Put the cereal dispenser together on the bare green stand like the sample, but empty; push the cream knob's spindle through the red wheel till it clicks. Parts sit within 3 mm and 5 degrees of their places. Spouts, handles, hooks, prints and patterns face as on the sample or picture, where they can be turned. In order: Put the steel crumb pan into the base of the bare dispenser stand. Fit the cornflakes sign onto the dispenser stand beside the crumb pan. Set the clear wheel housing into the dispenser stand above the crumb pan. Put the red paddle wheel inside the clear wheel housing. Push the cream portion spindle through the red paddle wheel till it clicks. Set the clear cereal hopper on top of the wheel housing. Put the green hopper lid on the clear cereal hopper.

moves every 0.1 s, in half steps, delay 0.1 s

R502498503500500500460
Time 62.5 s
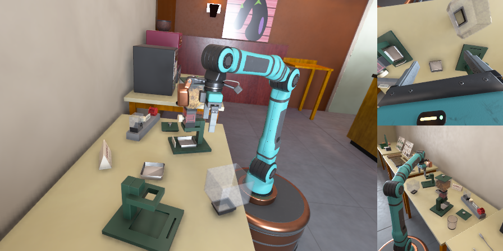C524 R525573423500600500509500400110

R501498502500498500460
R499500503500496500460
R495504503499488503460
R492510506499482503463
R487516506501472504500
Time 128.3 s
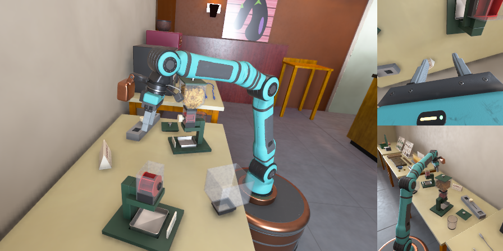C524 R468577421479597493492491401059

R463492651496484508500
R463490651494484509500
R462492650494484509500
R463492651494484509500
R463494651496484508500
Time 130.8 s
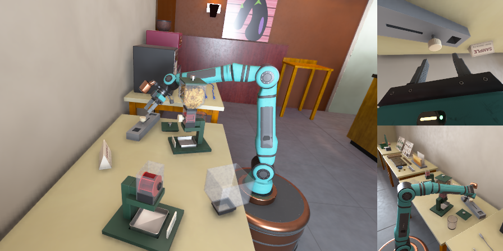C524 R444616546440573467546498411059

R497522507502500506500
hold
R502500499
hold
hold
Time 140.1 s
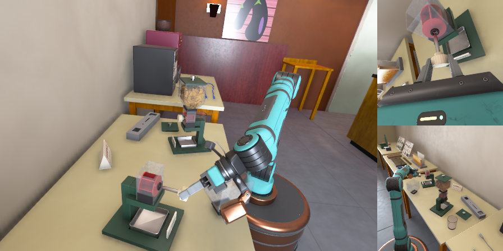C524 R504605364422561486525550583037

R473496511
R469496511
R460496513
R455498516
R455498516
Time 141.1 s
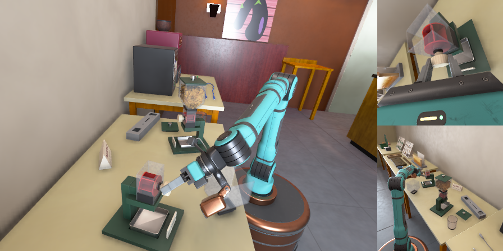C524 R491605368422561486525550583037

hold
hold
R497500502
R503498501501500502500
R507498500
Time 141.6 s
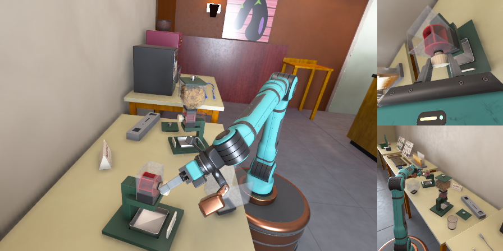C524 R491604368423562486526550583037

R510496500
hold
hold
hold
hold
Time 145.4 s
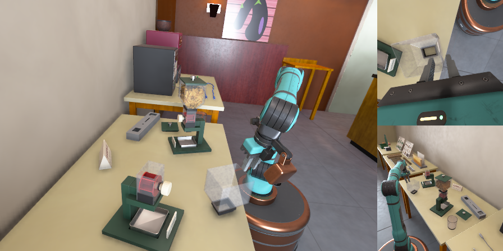C524 R561600397490597523592500540028

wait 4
R502498503
hold
R503496505
hold
R502496503
hold
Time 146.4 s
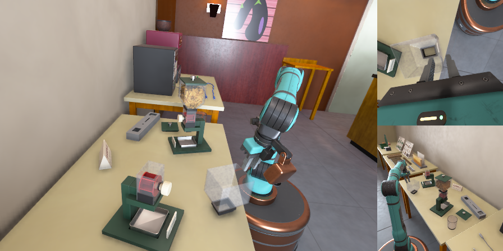C524 R562600398491597523592499540028

hold
R499508503501500502500
R499520506
R498536508
R496550512
R496556515
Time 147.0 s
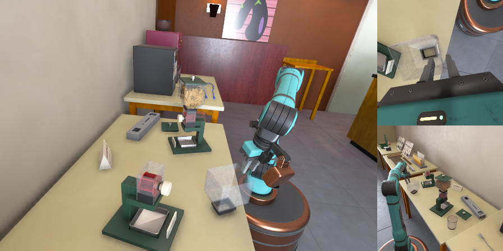C524 R561605398490597524592500540028

R494556516
R496546515
R498534511
R500520507
hold
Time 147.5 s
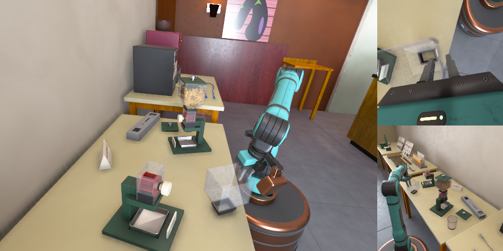C524 R560614401490597524592500540028

hold
R501498502500500500472
hold
hold
hold
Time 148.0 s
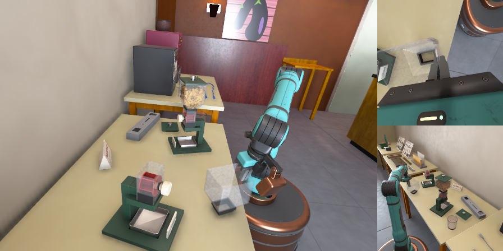C524 R560614401490597524592500540003

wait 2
R501490502
R501478502
R499458503
R494438502498498501500
R476414497498490501500
R456398492497480499500
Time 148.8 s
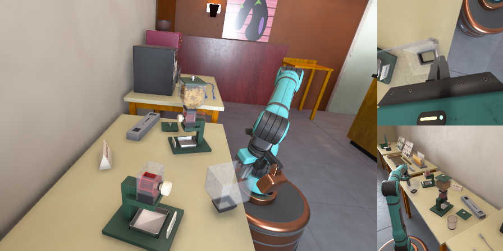C524 R559609401490597524592499540003

R435390486496472501500
R421386484496466501500
R410384482496462501500
R404384481496460501500
R400388481496460501500
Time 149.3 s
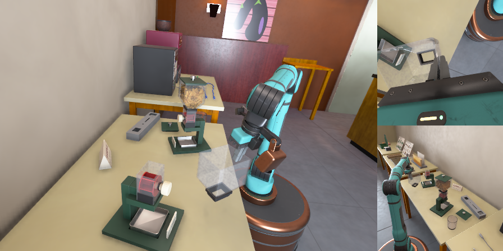C524 R546588398487597519582499558003

R397392481496460501500
R396392479495458503500
R393396478495458503500
R392398477496458505500
R387404476496458505500
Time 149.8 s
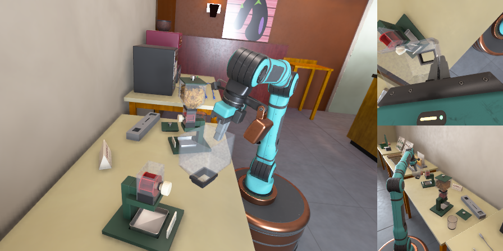C524 R526568393483598512563502578003

R382412476499460506500
R373424478500460507500
R369444483503464508500
R370464487505468507500
R382484494506474505500
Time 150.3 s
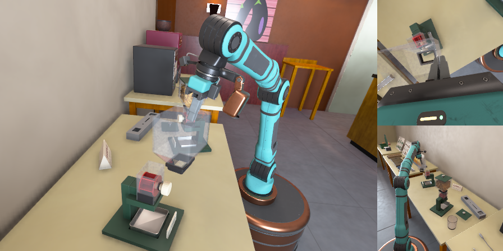C524 R502553388478597506539503592003

R400498496506478505500
R430508500505486504500
R457510500502490503500
R479508502
hold
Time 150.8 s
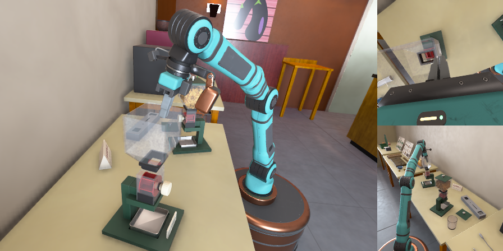C524 R485554387475596507528500596003

hold
hold
hold
R498500501
R497506499
R497514499
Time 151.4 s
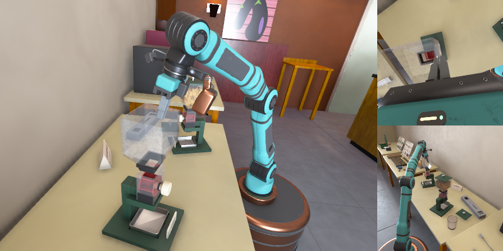C524 R484555387474596507527500596003

R500518500
R502520503
R502520503
R501518502
R501516502
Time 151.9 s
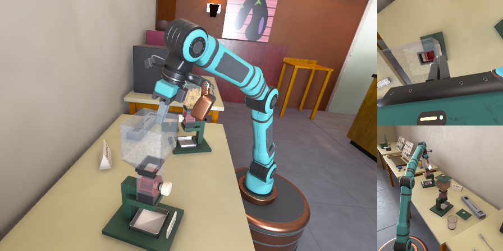C524 R484559387474596507527500596003

hold
R502502503
hold
hold
hold
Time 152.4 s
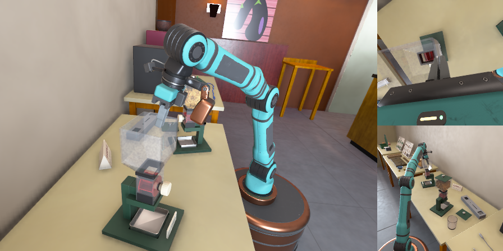C524 R484561387475596507527501596003

R501500502500500500516
hold
hold
hold
R505490504
R507480503
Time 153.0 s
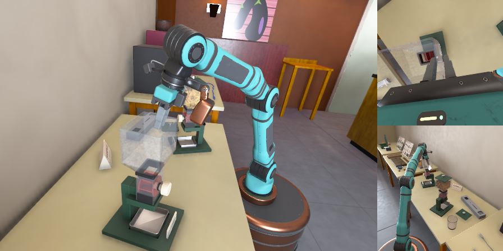C524 R483561387475596507527500596019

R510464500
R514448500
R519436499
R520430501
R516436513499504498500
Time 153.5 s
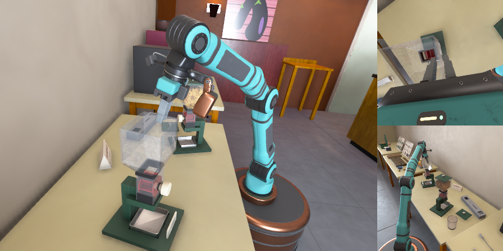C524 R486554387475596507527501596019

R511450534497506499500
R503472561493512497500
R497494587489516498500
R487512608486522497535
R481524624483526497500
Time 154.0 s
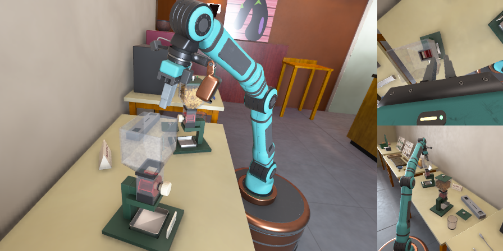C524 R486547395476597505533504594019

R475530633482528495500
R472532640481532494500
R472534640481534494500
R470534641481534494500
R473536642481534494500
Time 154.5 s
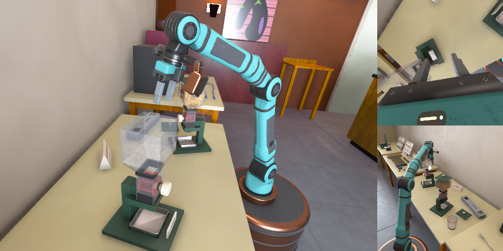C524 R481554421480598498552513585054

R473538642481534494500
R475542641481534494500
R475544641483534492500
R477546639482532491500
R477546639483532490500
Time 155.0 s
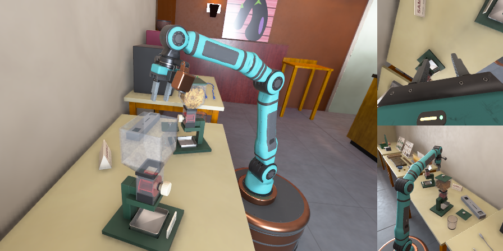C524 R475562447483598489570520569054

R477548639483532490500
R475548638483532490500
R475550638483532490500
R477548639485532489500
R479550640485534489500
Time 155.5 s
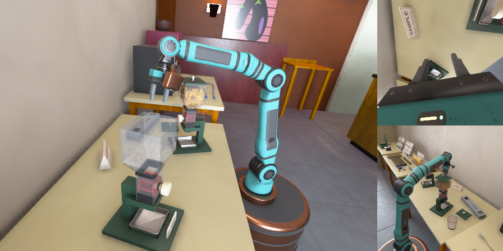C524 R470572474487597481584521550054

R483552638485534489500
R487554637485534489500
R493556635485532489500
R499558636486532490500
R506562634486532490500
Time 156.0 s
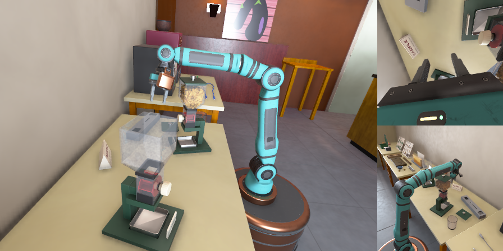C524 R467583500490596473594518528054

R513564632486532490500
R517568629486532490500
R522572625487534492500
R529578621487534492500
R534584617487534492500
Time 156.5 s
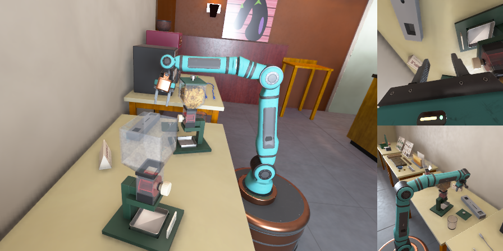C524 R470596525489593465599513505054

R537588611486532493500
R537594608486532493500
R539596604486532493500
R540596601486532493500
R539592599487532492500
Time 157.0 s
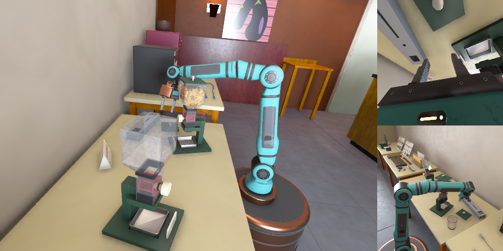C524 R476614547485590459598508482054

R534584593487530492500
R526574581488526493500
R518560562491520494500
R513544540495514496500
R506528520
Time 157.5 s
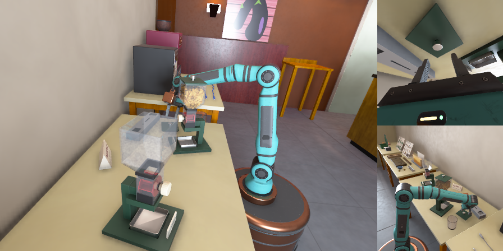C524 R481629563482587454593501464054

hold
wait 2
R502498499
hold
R502498499
hold
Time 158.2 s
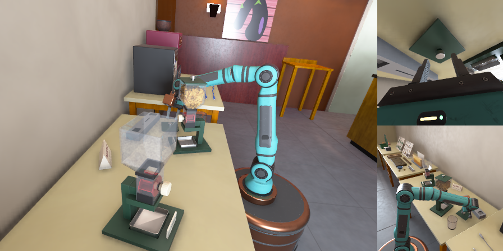C524 R482632565481587454593500462054

hold
R502498496
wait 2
R501502494
R499508491
R496520483
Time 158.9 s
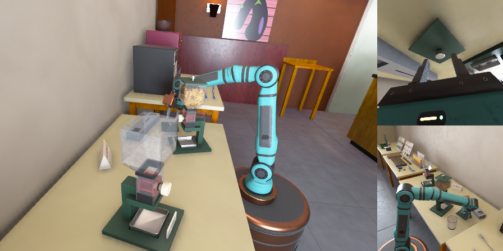C524 R482633564481587454593500462054

R493528478
R493534476
R494534477
R495528482
R497518485
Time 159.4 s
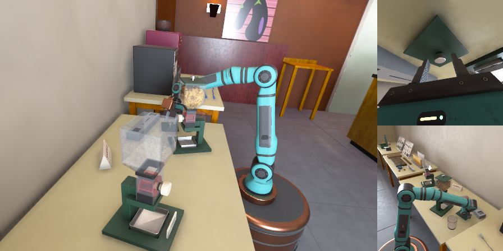C524 R480639560481587454593500462054

R499510491498500501500
hold
hold
R502498499500500500460
R502498499500500500460
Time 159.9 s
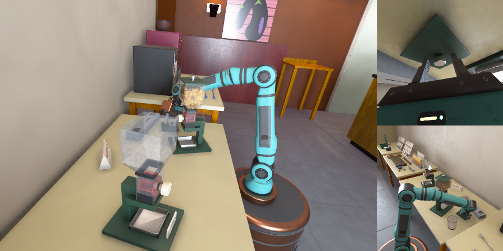C524 R480641560481586453593500462045

R502496499500500500460
R502496499500500500473
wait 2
R501488497
R502478496
R500456493
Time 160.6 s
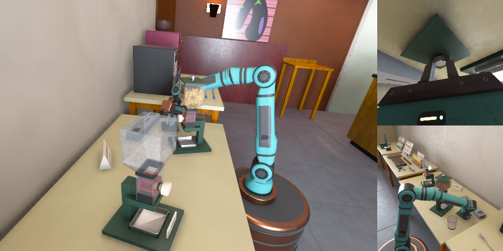C524 R480640559481586453593500462026

R498438482
R490418461
R483408436501502497500
R476400415
R473398400501504497500
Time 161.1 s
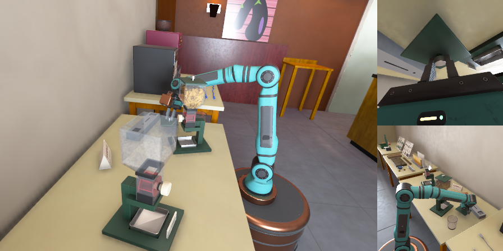C524 R477626552482587454592499462026

R469394395501504497500
R468392393501504497500
R467392392499504496500
R467394392
R468396389499504496500
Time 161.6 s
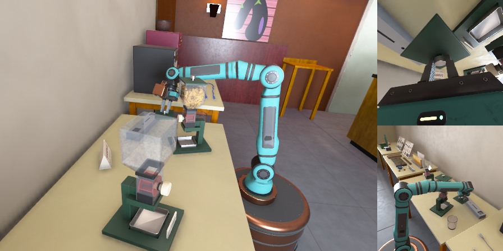C524 R471606532483588455591497459026

R468398386
R469402383501504497500
R471408379
R475412374501504497500
R477418370499504498500
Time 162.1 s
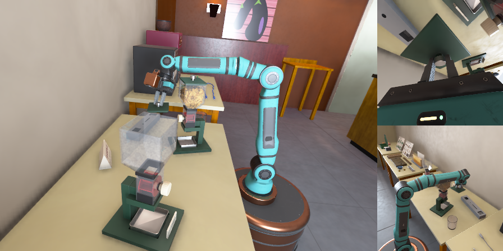C524 R464588509484588456590495457026

R481422365499506498500
R485426365499506498500
R491430363499506498500
R499432360499508498500
R506434360499508498500
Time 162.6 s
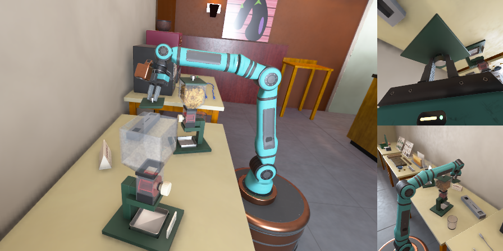C524 R461574483484589457588494453026

R513436360500510500500
R519438361498510501500
R526438361498512501500
R529436362498512501500
R532436362498514501500
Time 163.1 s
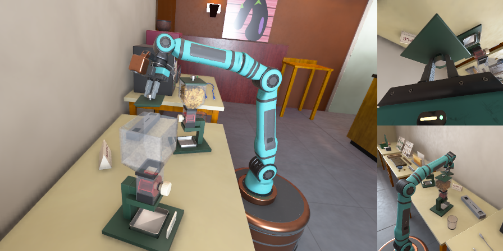C524 R464562456481589458585493447026

R531436365497512502500
R533436364497512502500
R533438364497512502500
R532440362497512502500
R532444362497512502500
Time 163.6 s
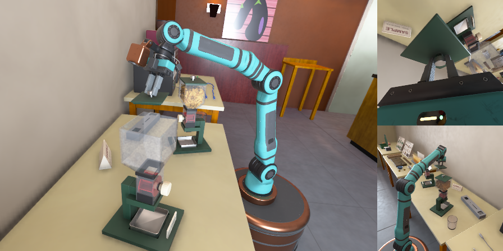C524 R470551430476588460580494440026

R531448360497512502500
R530456359498512504500
R528464357499512506500
R529472354499512506500
R529478354499510506500
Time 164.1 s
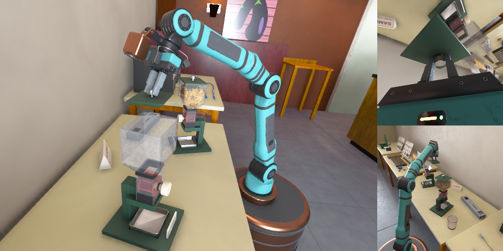C524 R475543402471588461575496434026

R528486357500510507500
R527494363502508506500
R524502379502508506500
R522508398
R516512428501504504500
